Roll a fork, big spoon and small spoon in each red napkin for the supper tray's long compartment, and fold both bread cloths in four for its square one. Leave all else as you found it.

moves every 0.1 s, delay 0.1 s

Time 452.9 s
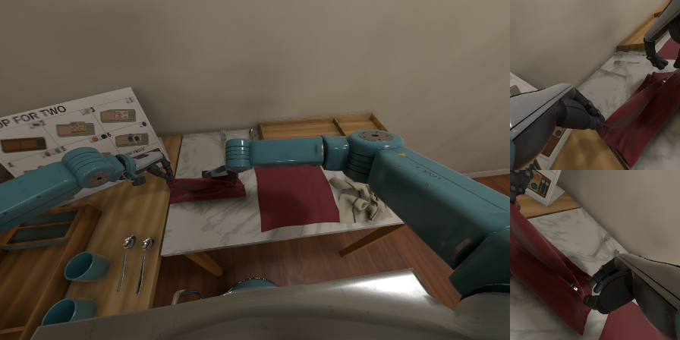C552 R482625337498599488483511598016t515531624i521563625m504562625e560564310 L426616333517598503489505401000t512458625i521450625m509446627e374560248

R512506496502502498500
R507507498
R503509499500500499500
R501508500
R500505500
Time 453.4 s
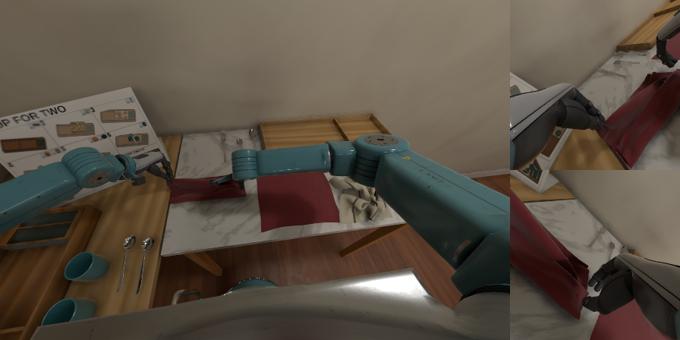C552 R488629336501600492486508599022t515528625i521565625m504565625e563566309 L426616333517598503489505401000t512458625i521450625m509446627e374560248

R500502500
hold
hold
R498501501498500500500
R497502501495500499500i500501500
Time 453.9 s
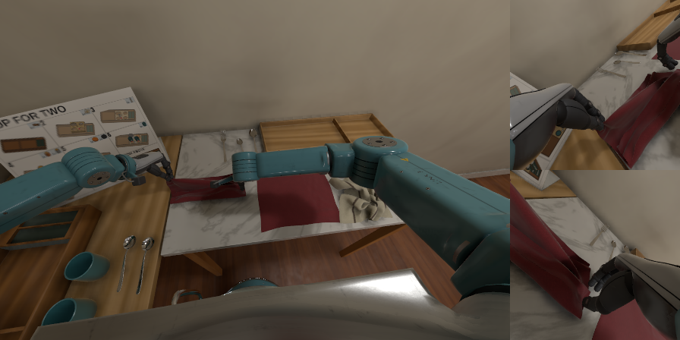C552 R488630336501600491486509599022t515528625i521565625m504565625e563567309 L426616333517598503489505401000t512458625i521450625m509446627e374560248

R496502502493500499500e492495502
R496502503492500499500m500501500
R496503503491500499500
R496504502490500499500
R496503502491500499500
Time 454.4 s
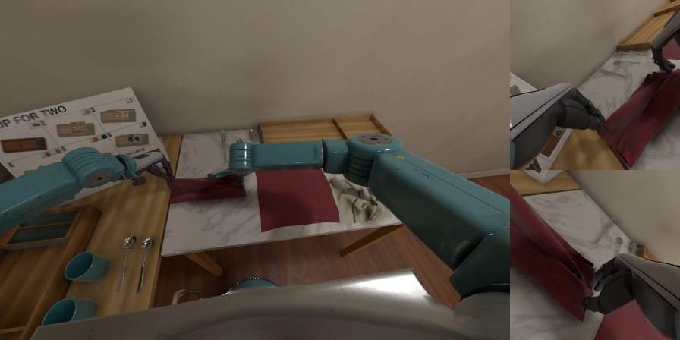C552 R486631336503598479486521597023t515528625i521566625m504566625e559565310 L426616333517598503489505401000t512458625i521450625m509446627e374560248

R497503502493500499500
R498504501496500499500
R499504500
R499503500
R500502500
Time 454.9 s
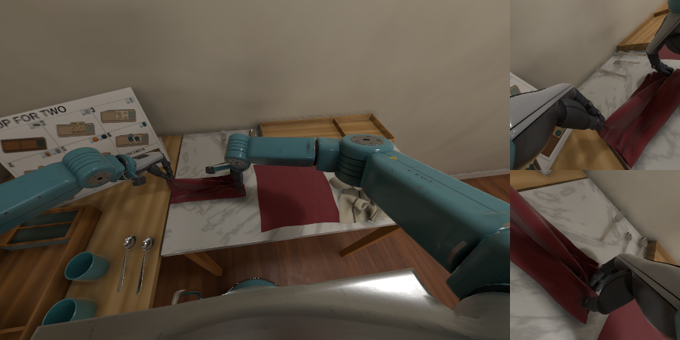C552 R485633337505595469487532594023t515528625i521566625m504566625e556566309 L426616333517598503489505401000t512458625i521450625m509446627e374560248

hold
R500501500
hold
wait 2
R500500498i500501501 L500500499
R501500496 L501501499
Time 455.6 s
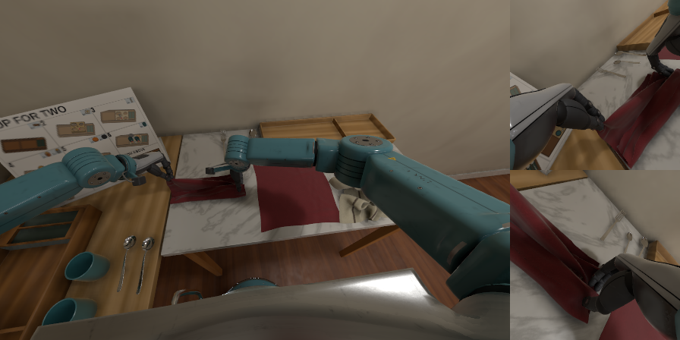C552 R485634337505595469487531594023t515528625i521565625m504566625e556566309 L426616333517598503489505401000t512458625i521450625m509446627e374560248

R501501494 L501501498
R502501492i500501500 L502501497
R502501492 L501501497
R502501492i500502500 L501501497
R502501492 L501501497
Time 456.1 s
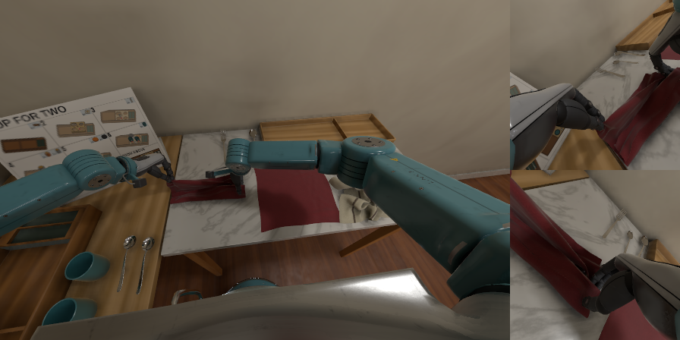C552 R485634333505595469487531594023t515528625i521566625m504566625e557567309 L427617332518598503489505401000t512458625i521450625m509446627e374560247

R502501491 L501501497
R501501491 L501501497
R501501491 L502501497
R502501491 L502501498
R502501491 L501501498
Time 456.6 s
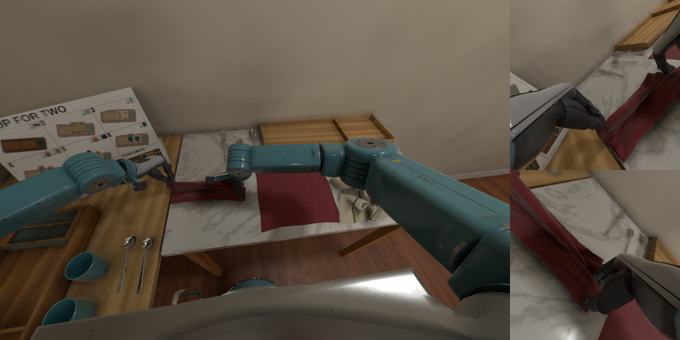C552 R486634329504595469487531594023t515528625i521566625m504566625e559567309 L428617330518598503489505401000t512458625i521450625m509446627e374561246

R502501491e503498501 L501501497
R501501492 L501501497
R501501494 L501501498
R501501495i499501500 L501501498
hold
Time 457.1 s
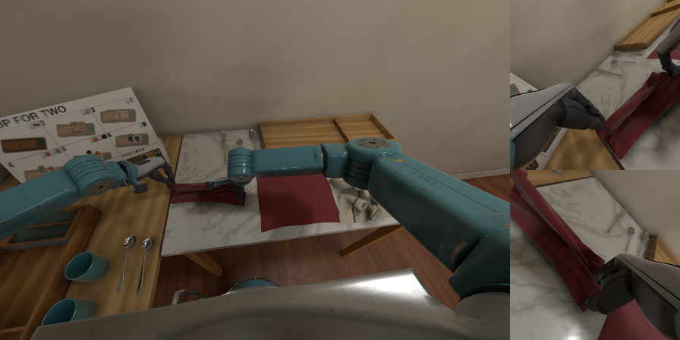C552 R487634325504595469487531594023t515528625i521566625m504566625e560567309 L428618329517598503489505401000t512458625i521450625m509446627e374561246

hold
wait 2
R500500501i501500501
R500498502
R499496505 L500500501
R498494509t500499500i500501500m500501500 L500500502
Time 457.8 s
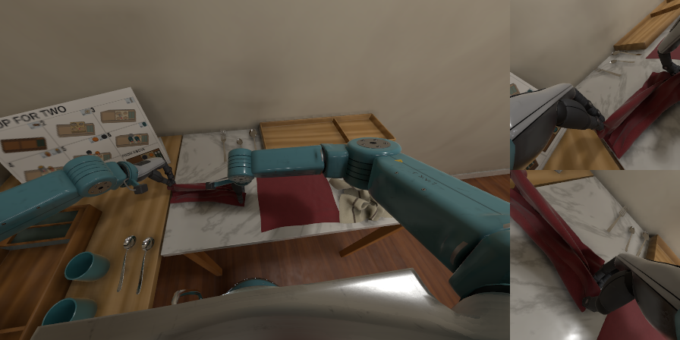C552 R487633325505595469487531594023t515528625i521566626m504566625e560567309 L429618329517598503489505401000t512458625i521450625m509446627e374561246

R498492510501497501500 L500500503
R498492509502493502500t500498499m500501500 L500500503
R497493506504488503500i500501499m500501500 L500500502
R496493505505485504500t501498500m500502500 L499501502
R497493505505483505500i500502500 L499501502
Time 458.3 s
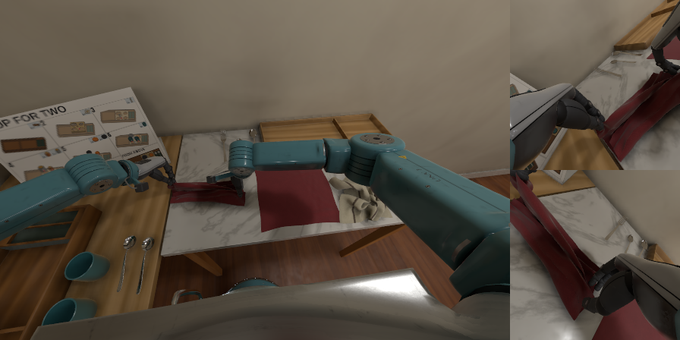C552 R485630329505596473474527593026t515526624i521567625m504567625e562565310 L429618330517598503489505401000t512458625i521450625m509446627e374561247

R497493504505483505500t500498500i500503500m500502500 L500501502
R497493504506483505500t500498500 L500501502
R497493504506483505500t500498500i500502500m500502500 L499501502
R497494505505483504500t500498500e510492502 L500501503
R497495504505483504500t500498500i500502500m500502500 L500501503
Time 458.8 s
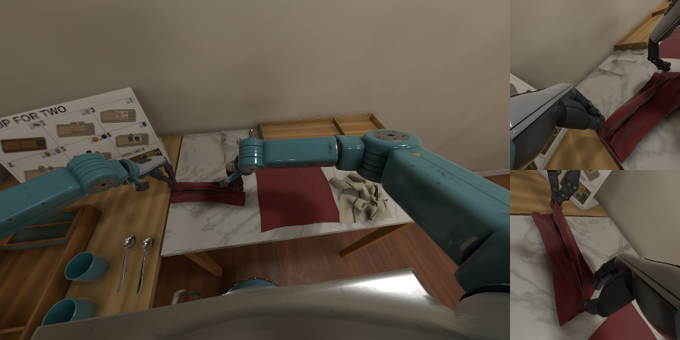C552 R484626332503599485444515582032t515524624i521570625m504570625e568562311 L428619331517598503489505401000t512458625i521450625m509446627e374562247

R496496504504483504500 L500501502
R495498504503482503500t500498500m500502500 L500501501
R494500504502482502500i500501500 L500501502
R494501504502482502500i500501500
R494501503502482502500
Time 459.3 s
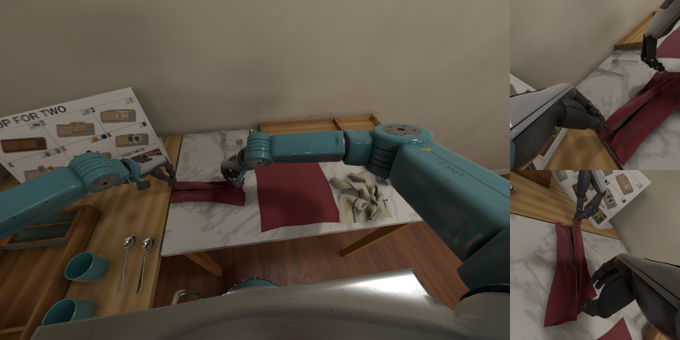C552 R482625334502600491422507563036t515521624i521572625m504572625e570560311 L428619332517598503489505401000t512458625i521450625m509446627e375562248

R494501503501481501500t500499500i500501500m500501500 L500500501
R494501503501481501500i500501500 L499500502
R494501504502482502500t500498500i500502500m500502500 L499501502e500497502
R494502504502482502500
R494502504502482502500t500498500 L500500501
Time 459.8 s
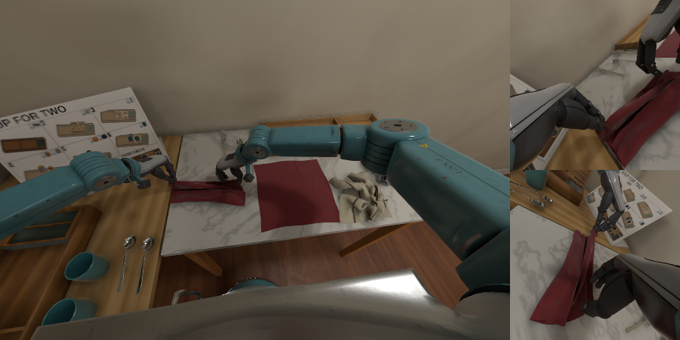C552 R478625336502600495406503533038t515520624i521574625m504574625e568558312 L428620333517598503488505401000t512458625i521450625m509446627e375562249

R493501504502481502500 L500501501
R494501504502481501500i500501500m500501500 L500501502
R494501504502482501500
R495502503502483501500t501499500 L499501501
R496505502502487501500
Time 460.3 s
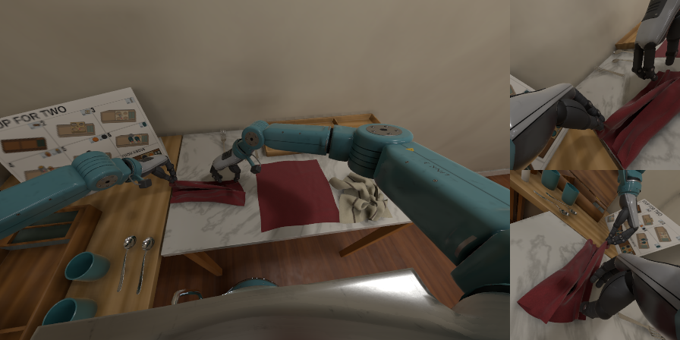C552 R475626338500600498400500500042t515519624i521575625m504575625e561561311 L428620334517598503489505401000t512458625i521450625m509446627e375562249

R497507501501492501500
R499507501500496501500 L501500500
R500506500
Re499498501
R500501500
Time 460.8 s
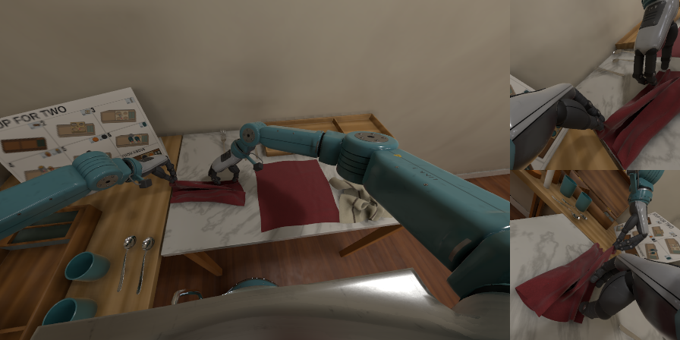C552 R473629339498600499401498486043t515518624i521576625m504576625e557564310 L428620334517598503489505401000t512458625i521450625m509446627e375562249

hold
hold
R500502501
R500503502
R500504503t500505500i500497500m500498500
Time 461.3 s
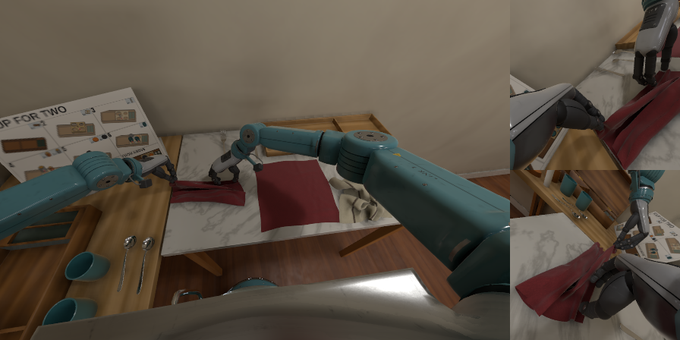C552 R473630339498600500401498486043t515518624i521576625m504576625e556564310 L428620334517598503489505401000t512458625i521450625m509446627e375562249

R500506505500500501500t500502500i500498500
R500507505t500505500i500497500
R500508504500500501500t500512498i500493499m500495499
R500507503500500501500t500499500i500500501m500499500
R500506502i500502500
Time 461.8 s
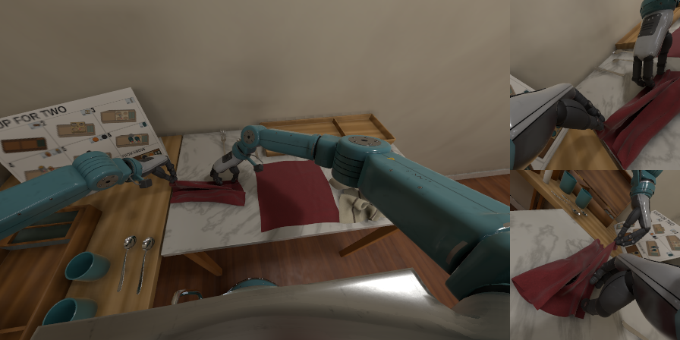C552 R473633341497600499401497486029t515527624i521570625m504572625e554566309 L428620334517598503489505401000t512458625i521450625m509446627e375562249

R500504501
R499503500
R500502500
R500502500
hold
hold
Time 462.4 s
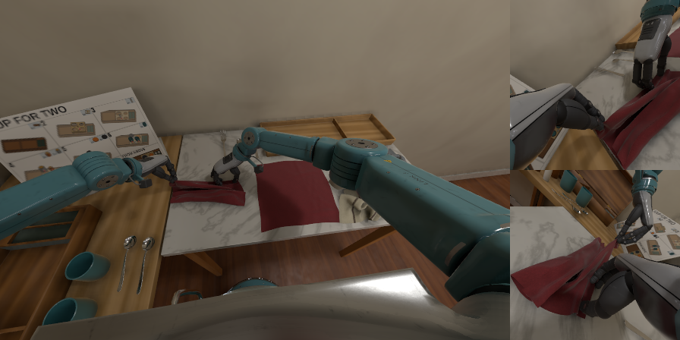C552 R473635342496600499401496486038t515520624i521573625m504573625e553567308 L428620334517598503489505401000t512458625i521450625m509446627e375562249

Rt499500500
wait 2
R499501500t500501500
R499501500500500501500t501510498i500494499m500497499
R499501500t501519496i499489498m501494498
Rt502527492i499483496m501490497
R499500500t502525491i499483495m500490497
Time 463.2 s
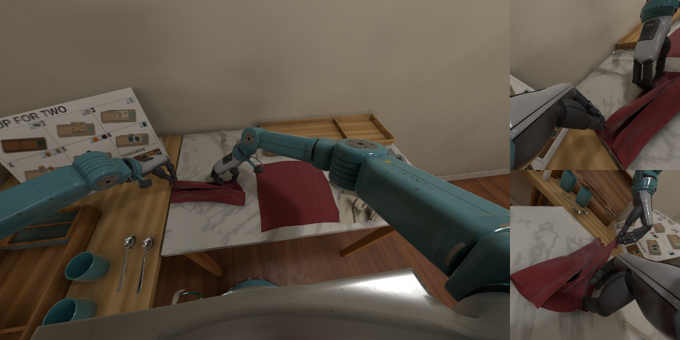C552 R473635342496600499401496486019t516533622i521566624m504569624e553568308 L428620334517598503489505401000t512458625i521450625m509446627e375562249

R498500500t501513496i500490498m500493499
Rt500498502i500499501m500497501
Rt500494503i500501501
R499500500t499492504i500503501m500502502
Rt499487505i501507502m500505502
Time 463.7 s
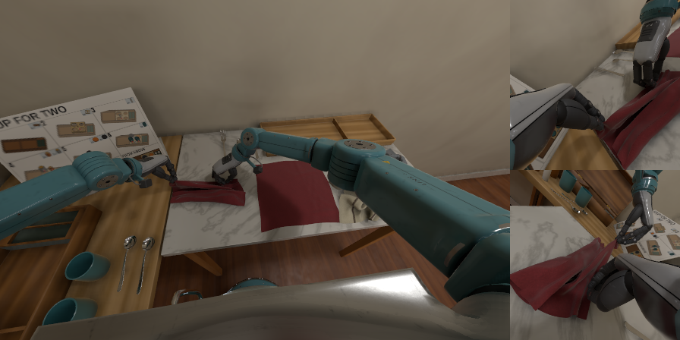C552 R472635342496600499401495486001t517543620i520557623m504560623e553568308 L428620334517598503489505401000t512458625i521450625m509446627e375562249

Rt499485504i501509502m500507501
R500500500t499489503i501506502m500504501
R499500500t499493501
Rt499495501
R499501500
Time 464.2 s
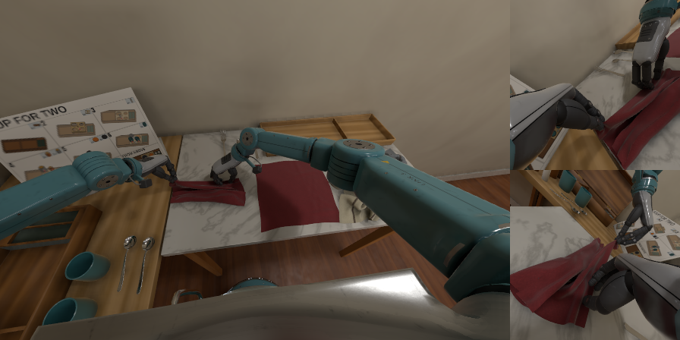C552 R472635342495600499401495486022t515530624i521566625m504566625e552568308 L428620334517598503489505401000t512458625i521451625m509446627e375562249

Rt500499501i500498500m500498500
R499501500t500504499i499497499
R499501500t501511497i499493498m500497499
Rt501515495i499491497m500496498
R499501499500500501500t501514496i500492498m500496498
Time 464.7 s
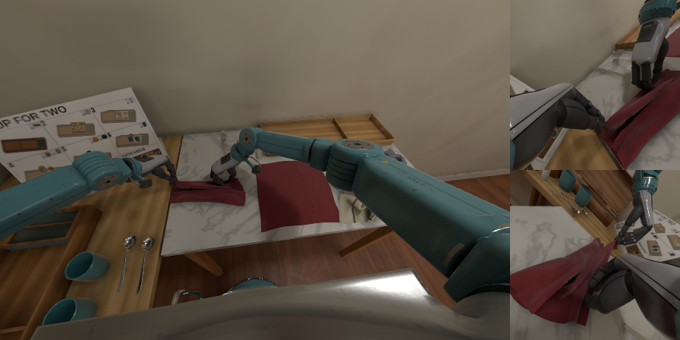C552 R471635342496600499401496486012t516535623i521561624m504564625e551568308 L428620334517598503489505401000t512458625i521451625m509446627e375562249

R498500499t502517494i500489497m500494498
Rt501512496
Rt501507498i500494498
Rt501504499m500498500
R499500500t501502500i499496499m500499501
R498500500t500499501i499498500m500500502
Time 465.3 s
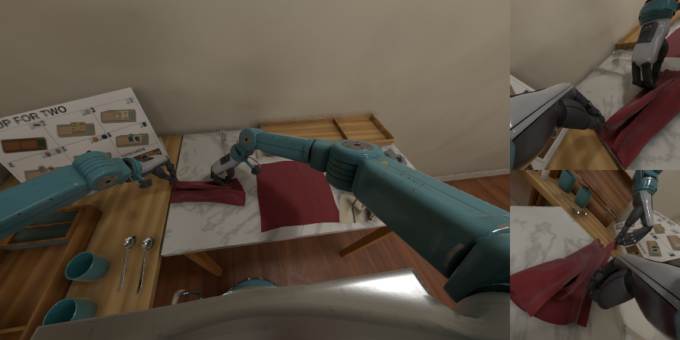C552 R471635341495600499401495486000t516546620i521555623m504557622e551568308 L428620334517598503489505401000t512458625i521451625m509446627e375562249

Rt500497501i500499500m500501501
Rt500496502i500499500m500501501
Rt500496502i500500501
Rt500496502i500501501m500501501
hold
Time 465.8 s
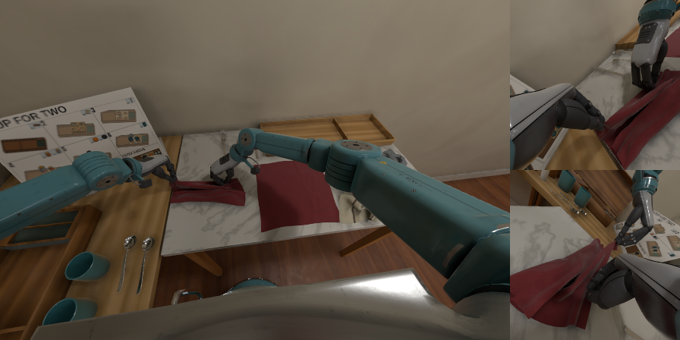C552 R470635341495600499401495486002t516540623i521556625m504558625e551568308 L428620334517598503489505401000t512458625i521451625m509446627e375562249

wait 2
R500499500t500498501
R500498500 L500500499
R500496500t500497500i500502500m500501500 L500499497
R500494500t500496500i500503500 L500498496
R501493500500502500500t500493500i500505500m500504500 L500498495
R503493501500505500500t500495500m500502500 L501499494
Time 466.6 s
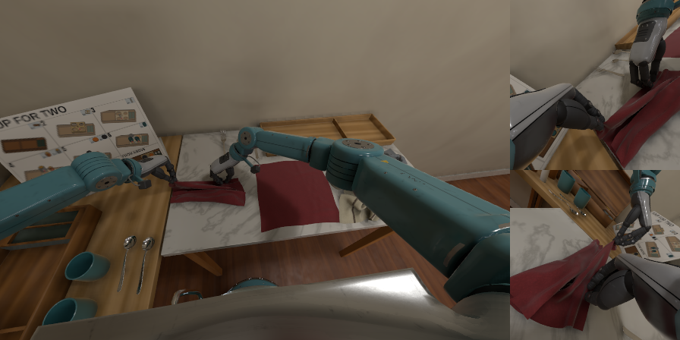C552 R470634341495600499401495486007t515537624i521558625m504559625e551567308 L428620333517598503488505401000t512458625i521451625m509446627e375562249

R505493502500510499500t500495500i500505500m500504500 L502499493
R506492502499513499500 L502499493
R507492502499515499500t500496500i500503500m500504500e517487506 L501499492
R508493502500517499500t500496500i500503500m500503500 L501499492
R508493503500518498500m500503500 L501498492
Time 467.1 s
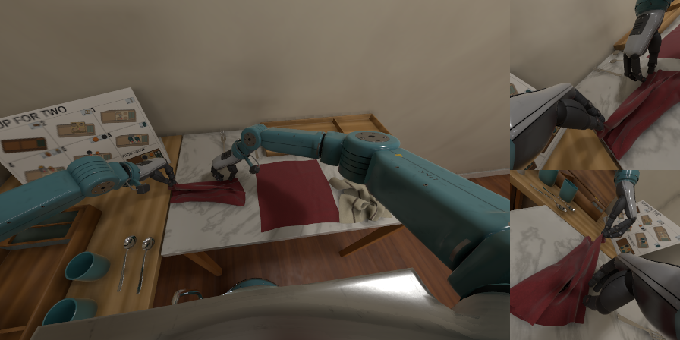C552 R473630342496600500400496505019t515530624i521564625m504564625e559563310 L429619329517598503489505401000t512458625i521451625m509446627e374561246

R509493502499517498500t500497500i500503500m500503500 L502498492
R509492502499517499500 L502499492
R508493502499518499500t500497500i500503500m500503500 L502500492
R507494502499518500500 L501500492
R506495501499518500500t500497500i500503500m500503500 L501501492
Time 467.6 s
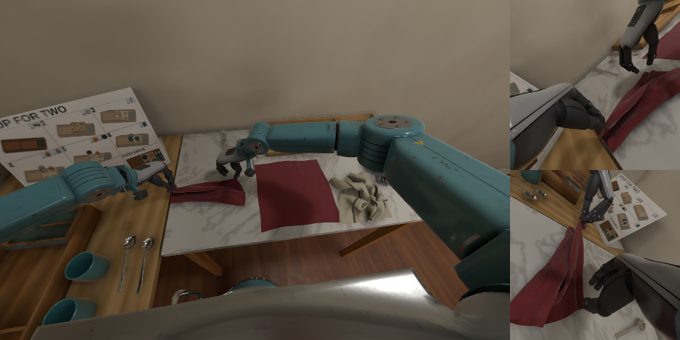C552 R477626344499600500407499536027t515526624i521568625m504568625e565557313 L430618325517598503489505401000t512458625i521451625m509446627e373560243

R506496501499518501500e508499500 L501502492
R506497500499517502500t500498500 L502503492
R505498500498517503500 L502504492
R505498500498518503500t500498500i500502500m500502500 L501504492
R504498499498518503500 L501504492
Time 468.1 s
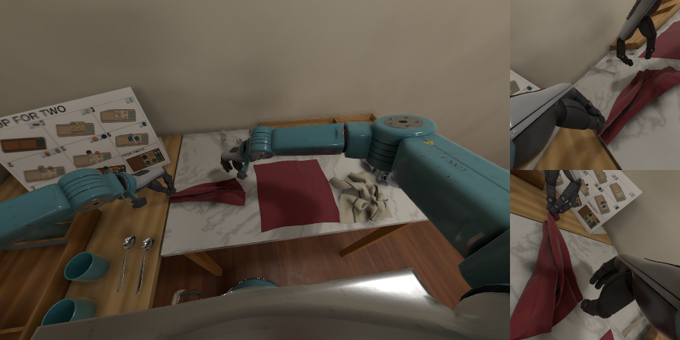C552 R481623344496600498423498564033t515523624i521571625m504571625e570557312 L430619321517598503489505401000t512458625i521451625m509446627e372560241

R505498500499517504500t500498500m500502500 L502504492
R505498500499517504500 L502504493
R505498499498517503500t500498500i500501500m500501500 L502504492
R504498499498515502500 L501504493
R504499500499513502500i500501500m500501500e500503498 L500503494
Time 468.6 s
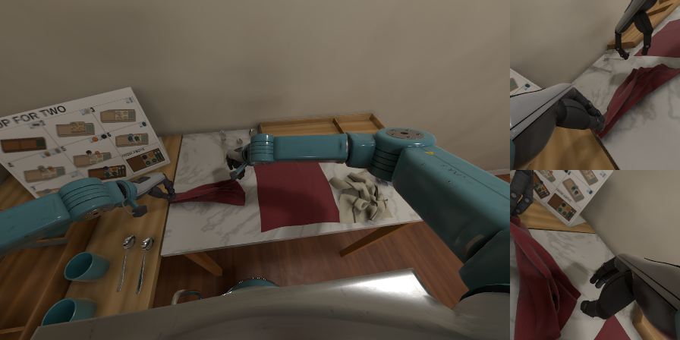C552 R483622344489599498447496585038t515521624i521573625m504573625e572562310 L431621316517598503489505401000t512458625i521451625m509446627e371560238

R503499499499510502500 L501503496
R501500499499506501500 L501502497
R500500500
hold
hold
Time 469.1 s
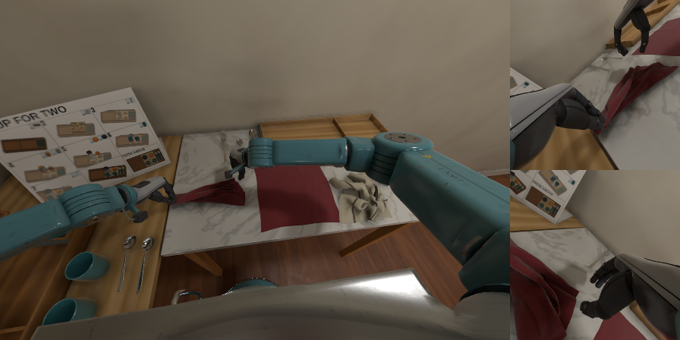C552 R484622344486599498461497592039t515520624i521574625m504574625e572564309 L432623315517598503489505401000t512458625i521451625m509446627e371560237

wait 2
R498501500500500499500i500501500
R495502499498500498500t500501500i500499500m500499500
R491503498496500497500t501504500
R487503498495500495500t500501500m500498500
R484504498493500494500t501503500i500498500
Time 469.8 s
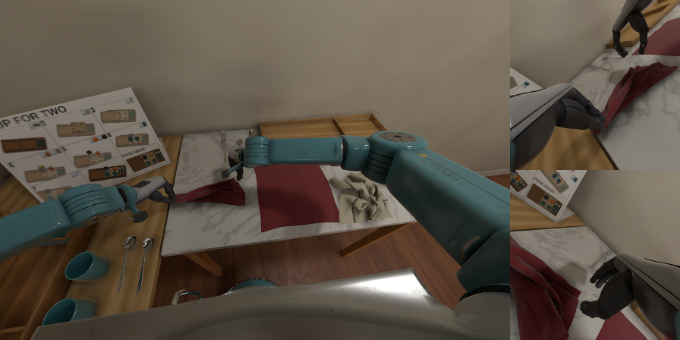C552 R482623343489599495461500592038t515521624i521573625m504574625e569564310 L432623315517598503489505401000t512458625i521451625m509446627e371560237

R481506498492499493500t501510498i500494499m500496499
R480506497492499493500t500500501i500501500m499500500
R480506497492499493500t500506500i500496500m500497500
R481506497492500493500t499496501i500500501m500499501
R481506497492500493500t500504499i500497500m500499500
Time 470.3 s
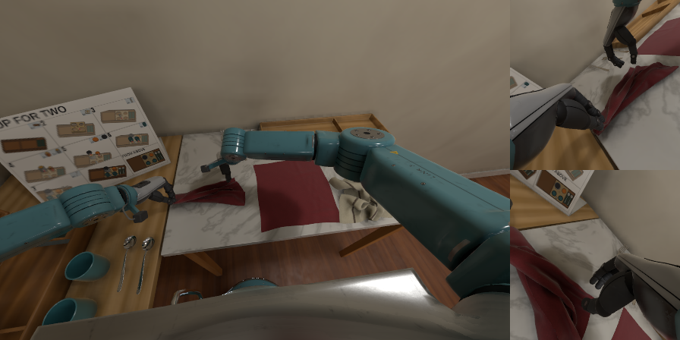C552 R473626341501598481461518590031t515526624i521571625m504571625e553562310 L432623315517598503489505401000t512458625i521451625m509446627e371560237

R482506497493499493500t500497500i500500501m500499500
R484506498494499494500i500501500m500499500
R489507498496500496500t500502500i500498500
R494507499497500498500t500500501i500498500m500498500
R498507500t500504499i500496499
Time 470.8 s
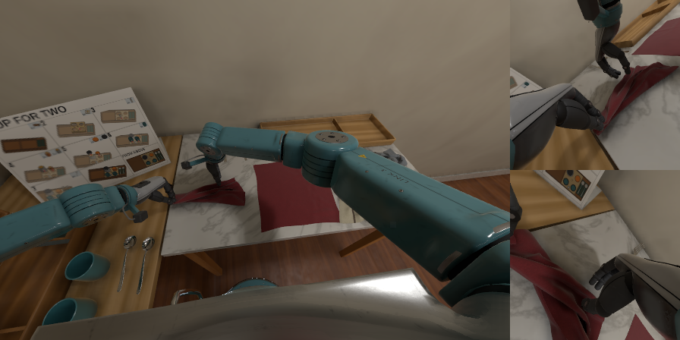C552 R465629339513594469463534587029t515525624i521569625m504569625e535562306 L432623315517598503489505401000t512458625i521451625m509446627e371560237

R499507500499500499500t500499500i500499500
R500508500
R499506500
R500504500
R500503500
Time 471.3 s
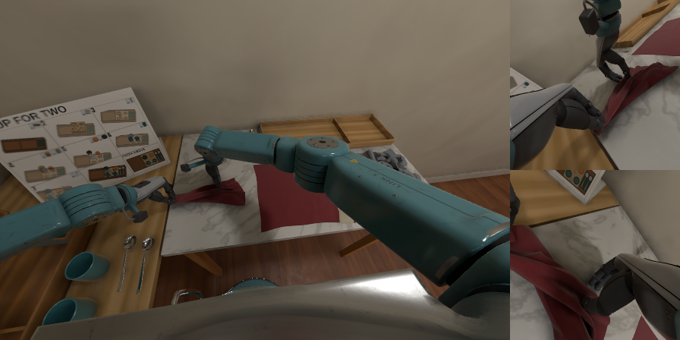C552 R464633339514593467464536586026t515526624i521567625m504567625e532563304 L432623315517598503489505401000t512458625i521451625m509446627e371560237

hold
hold
hold
R501500499
Rt500507499i500495499m500498500
R501500499501500500500t500501500i500498500
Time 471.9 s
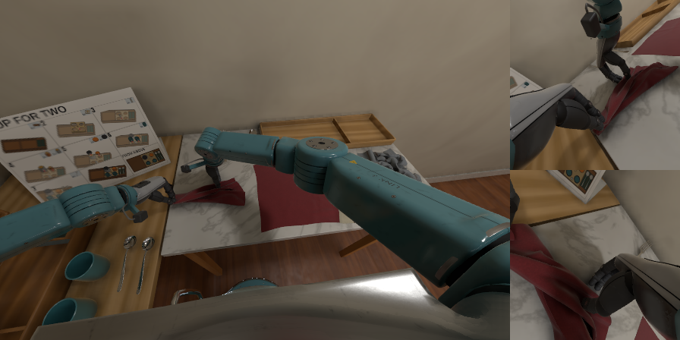C552 R464633339514593467464536586026t515526624i521567625m504567625e532563304 L432623315517598503489505401000t512458625i521451625m509446627e371560237

R500500499t500502500i500498500m500499500
R500501499t501511497i500492498m500495498
R500501498501500501500t500502501i500498500m500497500
Rt500505499i500496499m500498500
Rt501514496i500491497m500495499
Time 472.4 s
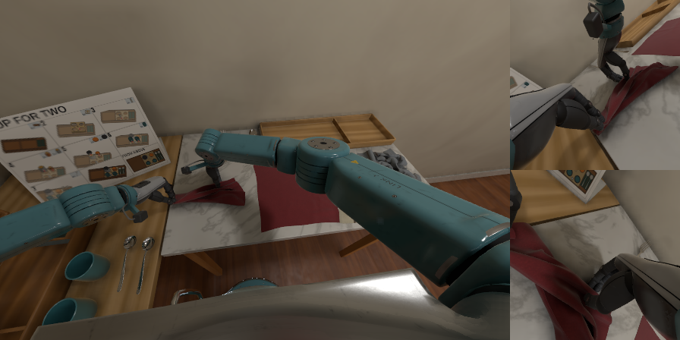C552 R464634338513594469464534587013t516534623i521560624m504563624e534564305 L432623315517598503489505401000t512458625i521451625m509446627e371560237

R501501499501500500500t500500501i500500501m500497501
Rt500504499i500498500m500498500
R501500499501500501500t502514495i499491497m500495498e503497503
Rt503524489i499484493m501491496
R500500499500500500500t502520491
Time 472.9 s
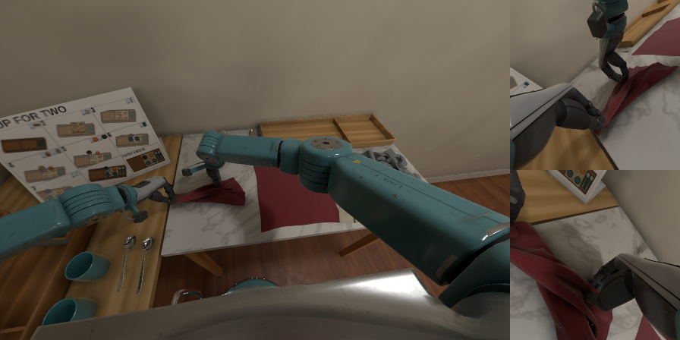C552 R465634338513595470463533587001t516542622i521555624m504559624e535564305 L432623315517598503489505401000t512458625i521451625m509446627e371560237

R500501499t502518492i499486495
R500501499t502516493i499487495m500497499
Rt502518492i499486494m500496499
R500500499499500499500i500485494m500495499
R501500499498500499500t502517493i500486495
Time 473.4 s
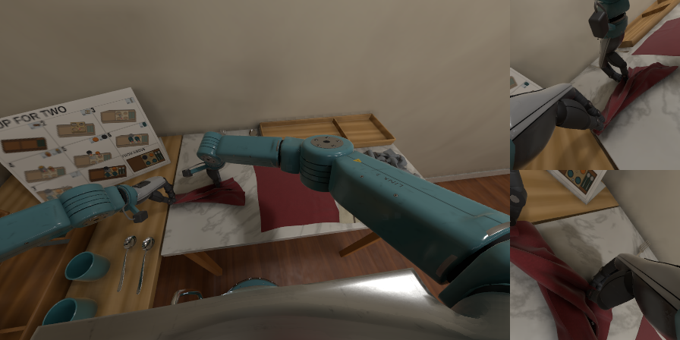C552 R465634337513594470463533587000t515543622i520556624m505555623e535563305 L432623315517598503489505401000t512458625i521451625m509446627e371560237

Rt502516493i500487495m500496498
Rt501514494i499488495
Rt501511496i499490496m500498499
Rt501509497i498492497
Rt501507498i498493498m500499500
Rt500506498i499494498
Rt501505499m500499500
hold
Rt502515494i499487495m500495498
Rt504526486i498480490m500491495
Rt504528485i498479490m500490495
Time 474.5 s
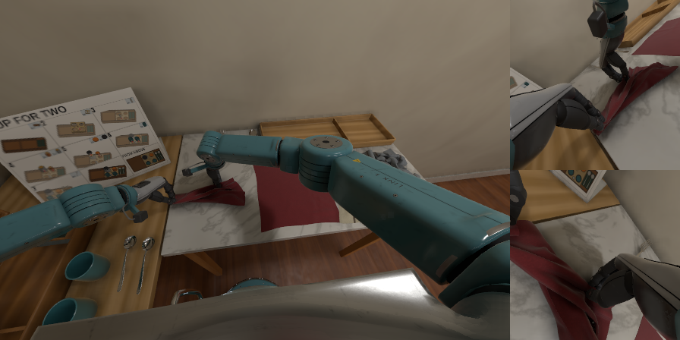C552 R465634337513594468464535587000t516543623i522555625m504554624e534563305 L432623315517598503489505401000t512458625i521451625m509446627e371560237

hold
hold
Rt505528485i499478489
hold
hold
hold
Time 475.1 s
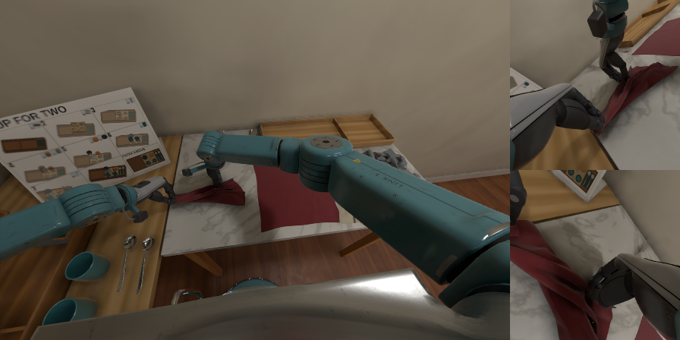C552 R465634337513594468464535587000t515544622i522555625m503551623e534563305 L432623315517598503489505401000t512458625i521451625m509446627e371560237

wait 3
R500498500
R500496500
R500494500
R500493500
R501492499500501500500
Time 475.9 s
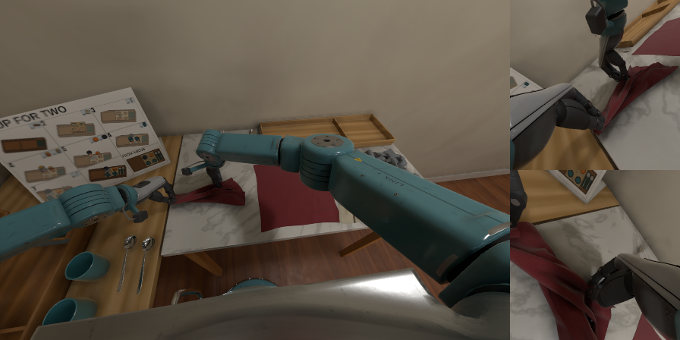C552 R465633337513594468464534587000t516545622i523555625m503550623e535563306 L432623315517598503489505401000t512458625i521451625m509446627e371560237

R502491498501502500500
R502491497501503501500
R503490496501503501500
R503490496501503500500
R502491496502503500500
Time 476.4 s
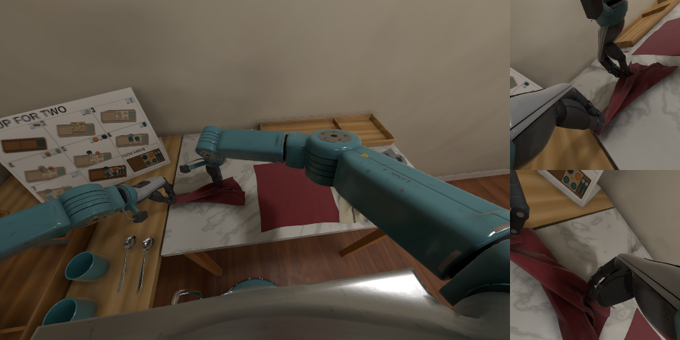C552 R466628336511594469466533588000t516545622i523555625m503550623e538561308 L432623315517598503489505401000t512458625i521451625m509446627e371560237

R501492496501503500500
R501494497500503500500
R501496499
hold
hold
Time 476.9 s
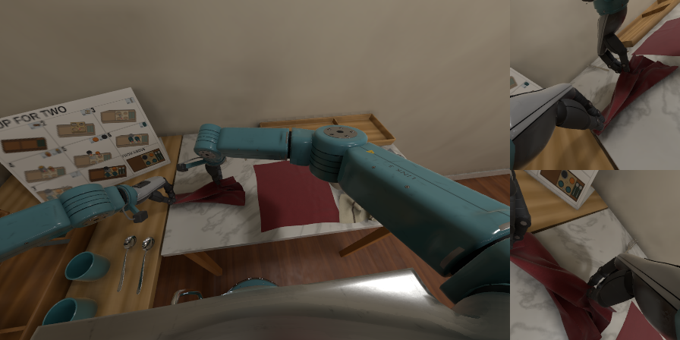C552 R467624334510595470471531590000t516545622i523555625m503550623e540560309 L432623315517598503489505401000t512458625i521451625m509446627e371560237

hold
R500499499501500501500
R501498498502500501500
R502496497504500501500
R502493495505500501500
R502492494506500502500
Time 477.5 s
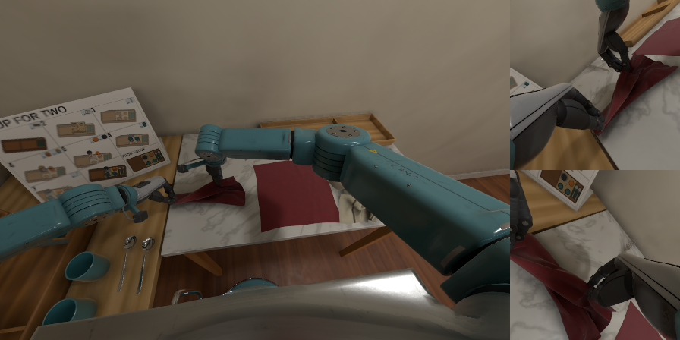C552 R467623334509596473470528591000t516545622i523555625m503550623e542560309 L432623315517598503489505401000t512458625i521451625m509446627e371560237

R502492493507500503500 L500499501
R503494492507500503500
R503496490506500503500e511498503 L500500500
R503498488506500505500 L500501499
R503500488506501506500 L500501499
